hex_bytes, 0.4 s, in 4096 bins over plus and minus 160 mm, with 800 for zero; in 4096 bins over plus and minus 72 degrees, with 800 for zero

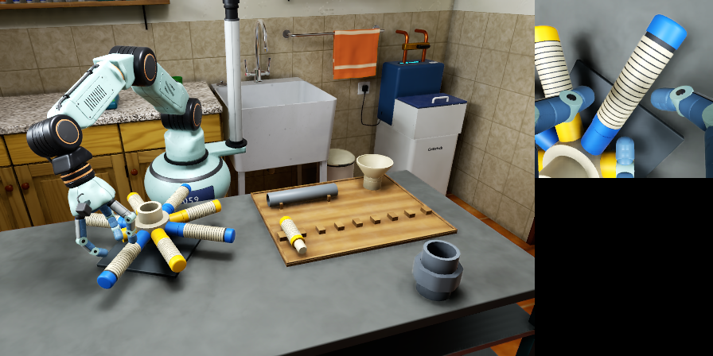R -336 488 699, 34 94 -8, -92 35 19, 55, tips 0 -38 146, 30 18 146, -29 18 146. Base. Camera 594, -1 44 90, 100 2 0

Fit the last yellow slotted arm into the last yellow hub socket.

66952E8077E66E04D99A680080580E8037FC80C800800800800800800
